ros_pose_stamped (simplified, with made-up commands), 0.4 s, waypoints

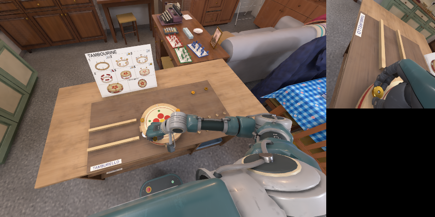R 339 -37 77, 0 0 -100, 39 92 0, 17, tips 14 30 124, 24 62 125, 7 62 125, -10 42 57, -23 42 51. Base. Camera 119 -23 723, 52 -14 -84, -27 -96 0
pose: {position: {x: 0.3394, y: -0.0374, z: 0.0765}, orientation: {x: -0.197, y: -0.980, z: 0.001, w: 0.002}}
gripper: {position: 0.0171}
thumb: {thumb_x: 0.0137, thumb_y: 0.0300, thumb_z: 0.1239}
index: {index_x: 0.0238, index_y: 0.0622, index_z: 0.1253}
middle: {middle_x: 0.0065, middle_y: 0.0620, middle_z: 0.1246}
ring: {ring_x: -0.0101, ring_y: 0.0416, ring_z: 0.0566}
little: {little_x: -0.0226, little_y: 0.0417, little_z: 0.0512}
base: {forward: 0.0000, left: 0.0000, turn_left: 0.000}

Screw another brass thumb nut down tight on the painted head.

pose: {position: {x: 0.3394, y: -0.0365, z: 0.0766}, orientation: {x: -0.215, y: -0.977, z: 0.003, w: -0.001}}
gripper: {position: 0.0014}
thumb: {thumb_x: 0.0174, thumb_y: 0.0445, thumb_z: 0.1198}
index: {index_x: 0.0221, index_y: 0.0544, index_z: 0.1232}
middle: {middle_x: 0.0062, middle_y: 0.0562, middle_z: 0.1223}
ring: {ring_x: -0.0104, ring_y: 0.0428, ring_z: 0.0560}
little: {little_x: -0.0227, little_y: 0.0418, little_z: 0.0502}
base: {forward: 0.0001, left: 0.0000, turn_left: 0.001}
